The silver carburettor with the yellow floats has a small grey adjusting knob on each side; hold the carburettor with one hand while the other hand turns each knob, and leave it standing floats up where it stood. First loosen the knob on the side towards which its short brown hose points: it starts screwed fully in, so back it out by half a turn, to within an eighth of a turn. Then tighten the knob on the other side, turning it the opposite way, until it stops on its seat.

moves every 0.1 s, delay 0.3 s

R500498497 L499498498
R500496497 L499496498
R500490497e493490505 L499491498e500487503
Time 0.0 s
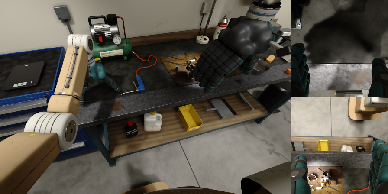C550 R569576344499600500404500472157t500404681i543593684m514593684r486593684l457593684e602468279 L436632374499600500596501528156t500597680i543407683m514407683r486407683l457407683e435586292

R500483497e492482505 L500483498e500479503
R500477497e492476504 L500476498e500473504
R501473496e493476503 L500473498e500472504
R501472497e493475503 L499473498e499472504
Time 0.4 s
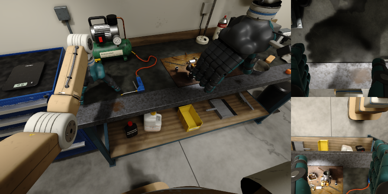C550 R569575344499600500404499472157t500404681i543593684m514593684r486593684l457593684e602469278 L436632373499600500596501528156t500597680i543407683m514407683r486407683l457407683e435587292

R500476497e491476505 L499476498e499473504
R500479497e490476505 L499479498e500474503
R500479498e491477506 L499480499e500474503
R500478498e492477505 L500478498e500474503
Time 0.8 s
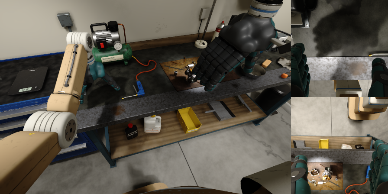C550 R569574344499600500404499472157t500404681i543593684m514593684r486593684l457593684e602469278 L436630374499600500596501528156t500597680i543407683m514407683r486407683l457407683e435587293

R500478497e492477505 L500479498e500475503
R501478496e492477505 L500479498e500475503
R501478497e492477505 L499479497e500474503
R500480497e491476506 L499479498e500474503
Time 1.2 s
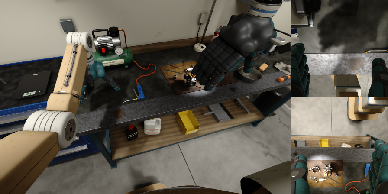C550 R569574345499600500404499472157t500404681i543593684m514593684r486593684l457593684e602469278 L436630374499600500596501528156t500597680i543407683m514407683r486407683l457407683e435586293

R500485497e489477508 L499485498e500476503
R500492497e490486508
hold
hold
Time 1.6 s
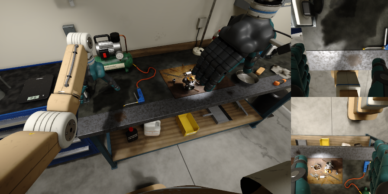C550 R569575345499600500404499472157t500404681i543593684m514593684r486593684l457593684e602469278 L436631374499600500596501528156t500597680i543407683m514407683r486407683l457407683e435587293

hold
hold
hold
R500497497
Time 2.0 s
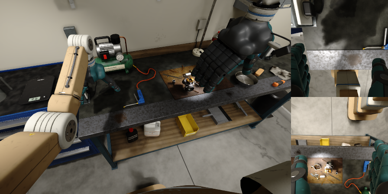C550 R569576345499600500404499472157t500404681i543593684m514593684r486593684l457593684e601468279 L436632374499600500596501528156t500597680i543407683m514407683r486407683l457407683e435586292

R501496499501500500500
R503495501
R504495502502501501500
R506494504503502502500
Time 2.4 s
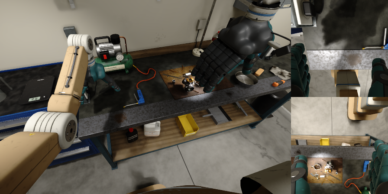C550 R569576345499600500404500472157t500404681i543593684m514593684r486593684l457593684e601468279 L436632374499600500596501528156t500597680i543407683m514407683r486407683l457407683e435586292

R508492507503502502500
R509491509504502502500
R510490510504502502500
R511490511505503502500 L499498498
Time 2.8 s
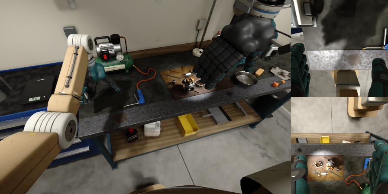C550 R571575347498600503404499474157t500404681i543593684m514593684r486593684l457593684e606471278 L436632374499600500596501528156t500597680i543407683m514407683r486407683l457407683e435586292

R514490512505503502500
R515491514506504503500
R517492515506505503500
R519493515506506503500
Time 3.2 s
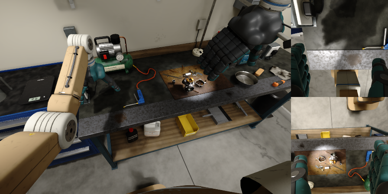C550 R575571354494599510403496477157t500404681i543593684m514593684r486593684l457593684e614477276 L436632374499600500596501528156t500597680i543407683m514407683r486407683l457407683e435586292

R520494516506506503500
R521496516506507504500
R521498516506508504500
R521501516506508504500e516535504
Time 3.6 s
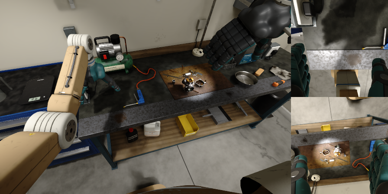C550 R583569363490598519402493484157t500404681i543593684m514593684r486593684l457593684e624488276 L436632374499600500596501528156t500597680i543407683m514407683r486407683l457407683e434586292

R521504515505509504500e515539506
R520509515504510505500e513545508
R518512515504510505500
R515516515503510505500
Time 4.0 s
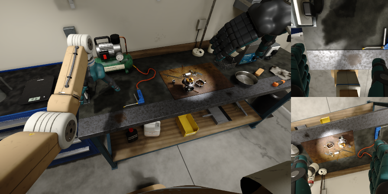C550 R591569373486595528401487495157t500404681i543593684m514593684r486593684l457593684e633503277 L435632374499600500596501528156t500597680i543407683m514407683r486407683l457407683e434586292

R511519516502510506500
R506522517501511506500
R501525517500511506500
R495528517499510506500
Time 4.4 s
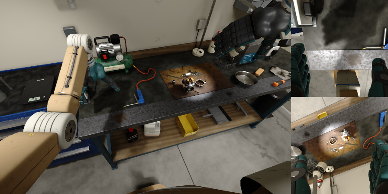C550 R598576382482593533403478509157t500404681i543593684m514593684r486593684l457593684e637520280 L435632374499600500596501528156t500597680i543407683m514407683r486407683l457407683e434586292

R490530517498510505500
R485531516497510505500
R480531515496509505500
R476530514495509505500
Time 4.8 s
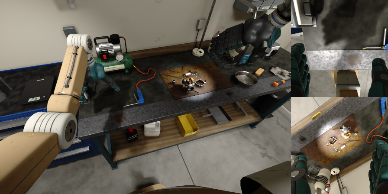C550 R598588390479591534408469525157t500404681i543593684m514593684r486593684l457593684e635543287 L435632374499600500596501528156t500597680i543407683m514407683r486407683l457407683e434586292

R473529512494511504500
R471527510494512503500
R469525508493512502500
R467524506493512502500
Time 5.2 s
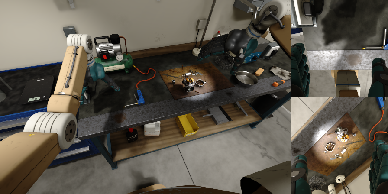C550 R590603397476592530415465540157t500404681i543593684m514593684r486593684l457593684e625564298 L435632374499600500596501528156t500597680i543407683m514407683r486407683l457407683e434586292

R465521505493511501500
R464518503493509501500
R464515501494508500500
R466513499494508500500
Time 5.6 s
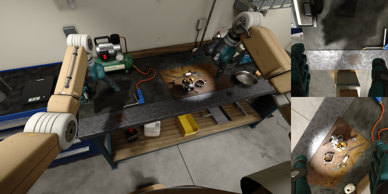C550 R577615401478595523425468559157t500404681i543593684m514593684r486593684l457593684e610577307 L435632374499600500596501528156t500597680i543407683m514407683r486407683l457407683e434586291

R467510498494507500500
R469508498495505499500
R472507497496505499500
R475505496496504499500
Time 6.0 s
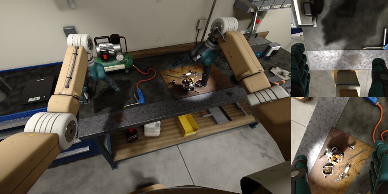C550 R564621402480597517433474569157t500404681i543593684m514593684r486593684l457593684e595584313 L436632373499600500596501528156t500597680i543407683m514407683r486407683l457407683e435586291

R479503496497503499500
R482501496498503500500
R487500496498502500500
R492499497
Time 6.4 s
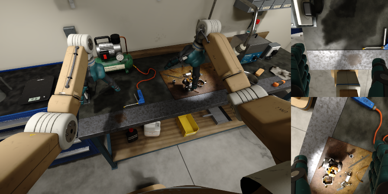C550 R552626401483598510438481576157t500404681i543593684m514593684r486593684l457593684e584588317 L436632373499600500596501528156t500597680i543407683m514407683r486407683l457407683e435586291

R495498498
R498498498500501500500
hold
hold
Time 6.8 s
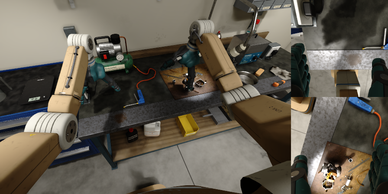C550 R546627401484598508440484578157t500404681i543593684m514593684r486593684l457593684e579588318 L436632373499600500596501528156t500597680i543407683m514407683r486407683l457407683e435586291

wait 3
R499496497
hold
R499497497
hold
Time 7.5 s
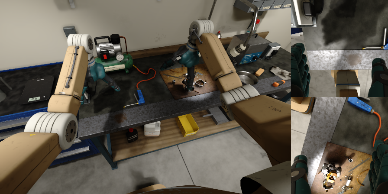C550 R546627400484598508440484579157t500404681i543593684m514593684r486593684l457593684e578589319 L436632373499600500596501528156t500597680i543407683m514407683r486407683l457407683e435586291

hold
R510499505500503498500t500501500i500499500m500499500r500499500l500499500
R523501514500506496500t500507500i500493500m500493500r500493500l500493500
R537502523499510494500t500511500i500488500m500488500r500488500l500488500
R545503527499514492500t500511500i500489500m500489500r500489500l500489500
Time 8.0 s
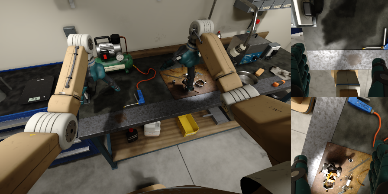C550 R545626400484598508440484579157t500404681i543593684m514593684r486593684l457593684e578589318 L436632373499600500596501528156t500597680i543407683m514407683r486407683l457407683e435586291

R540502525500514492500t500510499i500489500m500489500r500489500l500489500
R528501517500511493500t500509499i500489500m500489500r500489500l500489500
R515498507501506496500t500510499i500489499m500489499r500489499l500489499
Rt500510499i500491499m500491499r500491499l500491499
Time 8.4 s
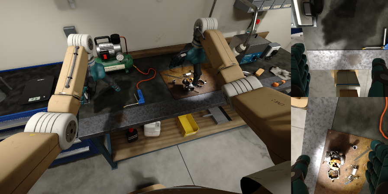C550 R560628410493599508451490587144t500413681i543582684m514582684r486582684l457582684e578581324 L436632373499600500596501528156t500597680i543407683m514407683r486407683l457407683e435586291

Rt500509500i500496500m500496500r500496500l500496500
R499498497t500504500i500498500m500498500r500498500l500498500
R499500498t500504500i500497500m500497500r500497500l500497500 Lt500497500i500503500m500503500r500503500l500503500
R499506498t500502500i500499500m500499500r500499500l500499500 Lt500495500i500505500m500505500r500505500l500505500
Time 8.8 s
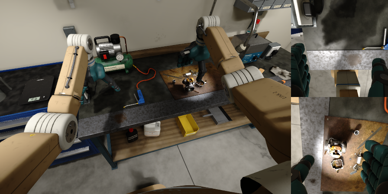C550 R568629415499600507460493591123t500422681i543571684m514571684r486571684l457571684e577576326 L436632373499600500596501528156t500597680i543407683m514407683r486407683l457407683e435586291

R499512496t500509501i500496501m500496501r500496501l500496501 Lt500495500i500505500m500505500r500505500l500505500
R499519494t500503500i500498500m500498500r500498500l500498500 Lt500496500i500505500m500505500r500505500l500505500
R500524493t500507500i500496500m500496500r500496500l500496500 Lt500496500i500505500m500505500r500505500l500505500
R500525494t500499500i500500499m500500499r500500499l500500499 Lt500496500i500505500m500505500r500505500l500505500
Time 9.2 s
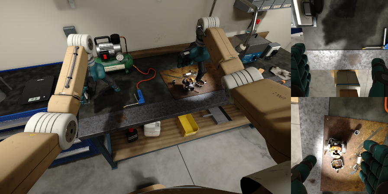C550 R568630415499600508459492591113t500429681i543567683m514567683r486567683l457567683e577577326 L436632373499600500596501528156t500594681i543409684m514409684r486409684l457409684e435586291

R499523495500501500500i500501500m500501500r500501500l500501500 Lt500496500i500504500m500504500r500504500l500504500
R499524496t500498500 Lt500496500i500504500m500504500r500504500l500504500
R499526497 Li500504500m500504500r500504500l500504500
R499524497 Lt500497500i500504500m500504500r500504500l500504500
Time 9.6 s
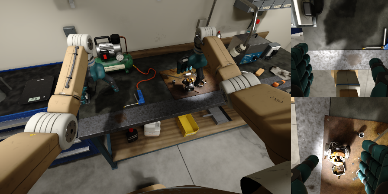C550 R568641414499600508460493591105t500434681i543564684m514564684r486564684l457564684e576581324 L436632373499600500596501528147t500589681i543416684m514416684r486416684l457416684e435586291

R499519496 Lt500497500i500504500m500504500r500504500l500504500
R500513496 Lt500497500i500504500m500504500r500504500l500504500
R500509496501500499500 Lt500497500i500504500m500504500r500504500l500504500
R499503497 Lt500497499i500504499m500504499r500504499l500504499
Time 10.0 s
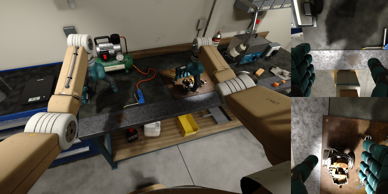C550 R568653413499600507460493592108t500432681i543566684m514566684r486566684l457566684e573583324 L436632373499600500596501528138t500585681i543421684m514421684r486421684l457421684e435586291

Li500504500m500504500r500504500l500504500
R499497497 Lt500497499i500504500m500504500r500504500l500504500
Lt500496500i500505500m500505500r500505500l500505500
Lt500496500
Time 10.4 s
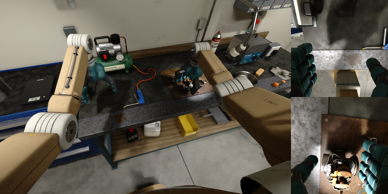C550 R568658413500600508460493592108t500432681i543566684m514566684r486566684l457566684e572584324 L436632373499600500596501528130t500581681i543426684m514426684r486426684l457426684e435586291

Lt500496500i500505500m500505500r500505500l500505500
L499498497t500496500i500505500m500505500r500505500l500505500
R499496496 L499497496t500496500i500505500m500505500r500505500l500505500
L499497495t500496500i500505500m500505500r500505500l500505500
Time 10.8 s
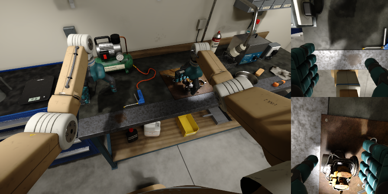C550 R568658413500600508460493592108t500432681i543566684m514566684r486566684l457566684e572584324 L436632373499600500596501528120t500577681i543431684m514431684r486431684l457431684e435586291

L499497496t500495500i500505500m500505500r500505500l500505500
R499497497 Li500505500m500505500r500505500l500505500
Lt500495500i500505500m500505500r500505500l500505500
Lt500495500i500505500m500505500r500505500l500505500
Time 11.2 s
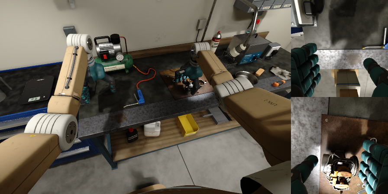C550 R568658413500600508460493592108t500432681i543566684m514566684r486566684l457566684e572584323 L436631373499600500596501528111t500574680i543437684m514437684r486437684l457437684e435587291

Lt500495500i500505500m500505500r500505500l500505500
R499498498500498500500 Lt500495500i500505500m500505500r500505500l500505500
R500498499500496500500 Lt500495500i500505500m500505500r500505500l500505500
R500498499 Lt500495500i500505500m500505500r500505500l500505500
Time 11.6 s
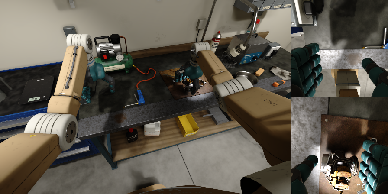C550 R568658413500600508460493592108t500432681i543566684m514566684r486566684l457566684e572584323 L436631373499600500596501528102t500570680i543442684m514442684r486442684l457442684e435587291

Lt500495500i500505500m500505500r500505500l500505500
Lt500495500i500505500m500505500r500505500l500505500
Lt500495500i500505500m500505500r500505500l500505500
Lt500495500i500505500m500505500r500505500l500505500
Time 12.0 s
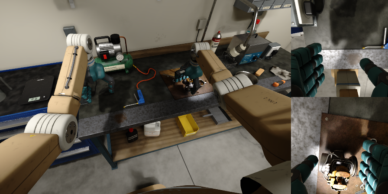C550 R568658414500600508457493590108t500432681i543566684m514566684r486566684l457566684e571582325 L436631373499600500596501528092t500565680i543447684m514447684r486447684l457447684e435587291

Rt500503500i500495500m500495500r500495500l500495500 Lt500495500i500505500m500505500r500505500l500505500
Lt500495500i500505500m500505500r500505500l500505500
Rt500503500 Lt500495500i500505500m500505500r500505500l500505500
Rt500504500i500495500m500495500r500495500l500495500 Lt500495500i500505500m500505500r500505500l500505500
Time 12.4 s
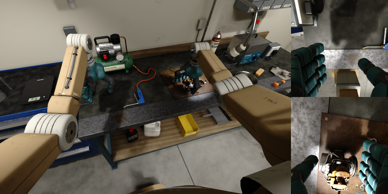C550 R568658414500600508457493590108t500432681i543565684m514565684r486565684l457565684e571582325 L436631373499600500596501528080t500560680i543454684m514454684r486454684l457454684e435587291

Ri500495500m500495500r500495500l500495500 Lt500495500i500505500m500505500r500505500l500505500
Rt500504500i500495500m500495500r500495500l500495500 Lt500495500i500505500m500505500r500505500l500505500
Rt500504500i500495500m500495500r500495500l500495500 Lt500495500i500505500m500505500r500505500l500505500
Ri500495500m500495500r500495500l500495500 Lt500495500i500505500m500505500r500505500l500505500
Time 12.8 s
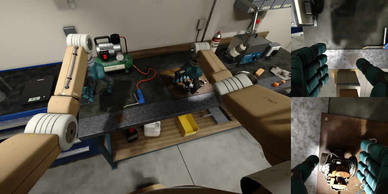C550 R568658414500600508457493590100t500435681i543561684m514561684r486561684l457561684e571582325 L436631373499600500596501528071t500556680i543458684m514458684r486458684l457458684e435587291

Rt500504500i500495500m500495500r500495500l500495500 Lt500495500i500505500m500505500r500505500l500505500
Rt500504500i500495500m500495500r500495500l500495500 Lt500495500i500505500m500505500r500505500l500505500
Rt500504500i500495500m500495500r500495500l500495500 Lt500495500i500505500m500505500r500505500l500505500
Rt500504500i500495500m500495500r500495500l500495500 Lt500495500i500505500m500505500r500505500l500505500
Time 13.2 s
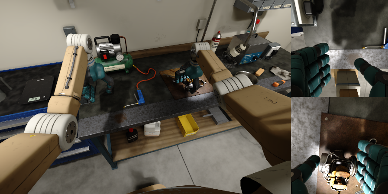C550 R568658414500600508457493590091t500438681i543555684m514555684r486555684l457555684e571582325 L436631373499600500596501528061t500551680i543464684m514464684r486464684l457464684e435587291

Rt500504500i500495500m500495500r500495500l500495500 Lt500495500i500505500m500505500r500505500l500505500
Rt500504500i500495500m500501500r500495500l500495500 Lt500495500i500505500m500505500r500505500l500505500
Rt500504500i500495500m500501500r500495500l500495500 Lt500495500i500505500m500505500r500505500l500505500
Rt500504500i500495500r500495500l500495500 Lt500495500i500505500m500505500r500505500l500505500
